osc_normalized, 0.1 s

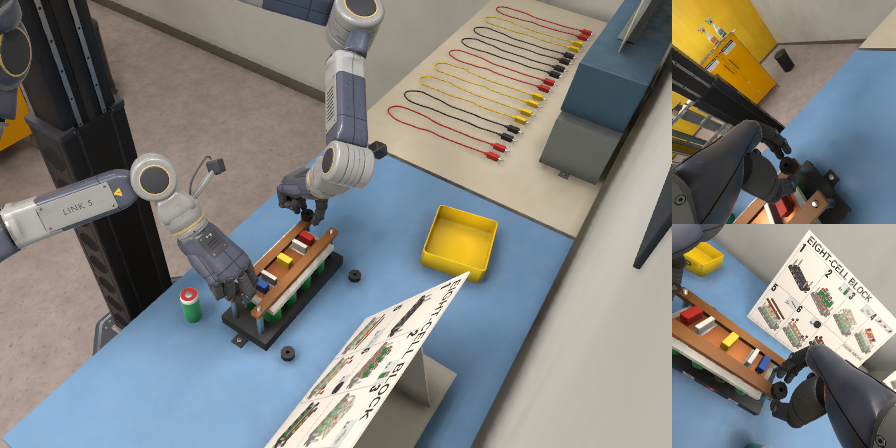R 404 -122 115, 1 2 -100, 100 0 1, 31, tips 14 24 124, 24 69 126, 6 70 126, -10 40 66, -21 39 60. L 403 98 114, 1 0 -100, 97 -26 1, 31, tips 15 -24 124, 24 -70 125, 7 -70 125, -10 -41 66, -21 -39 59. Base. Camera 829 -519 889, -34 59 -73, 83 55 5

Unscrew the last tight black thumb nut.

[-0.005, -0.001, 0.005, 0.003, 0.009, -0.037, 0.35, 0.000, 0.000, 0.000, 0.000, 0.000, 0.000, 0.000, 0.000, 0.000, 0.000, 0.000, 0.000, 0.000, 0.000, 0.000, 0.002, 0.003, -0.001, 0.004, 0.012, -0.036, 0.36, 0.000, 0.000, 0.000, 0.000, 0.000, 0.000, 0.000, 0.000, 0.000, 0.000, 0.000, 0.000, 0.000, 0.000, 0.000, 0.000, 0.000, 0.000]
